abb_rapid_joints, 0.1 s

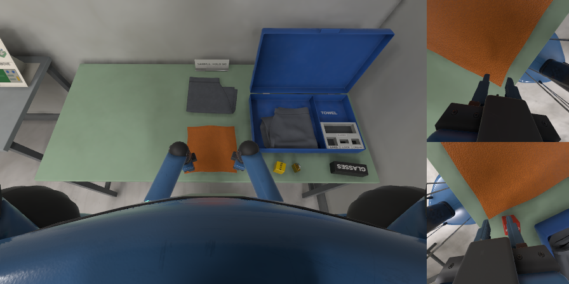R joints -16 -9 93 2 -78 -55, 375 -119 72, 8 6 -99, 95 -32 6, 37. L joints -17 -9 91 3 -78 -56, 371 114 63, 6 -7 -100, -95 -31 -4, 37. Torso joints 845. Base. Head 0 66. Camera 87 0 968, 41 0 -91, 0 -100 0
T_ROB_R: MoveAbsJ [-16.4,-9.0,92.7,2.3,-78.3,-55.4], vmax, fine, tool0;
T_ROB_R: g_MoveTo 37.3;
T_ROB_L: MoveAbsJ [-17.0,-8.7,90.8,3.0,-77.6,-55.5], vmax, fine, tool0;
T_ROB_L: g_MoveTo 36.9;
Set_torso [845.2];
Set_base [0.0,0.0,0.0];
Set_head [0.0,65.8];

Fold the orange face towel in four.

T_ROB_R: MoveAbsJ [-16.9,-8.2,89.1,2.2,-78.3,-61.4], vmax, fine, tool0;
T_ROB_R: g_MoveTo 34.1;
T_ROB_L: MoveAbsJ [-17.7,-8.0,89.2,2.0,-78.4,-60.9], vmax, fine, tool0;
T_ROB_L: g_MoveTo 33.9;
Set_torso [843.9];
Set_base [0.0,0.1,0.0];
Set_head [0.1,65.7];
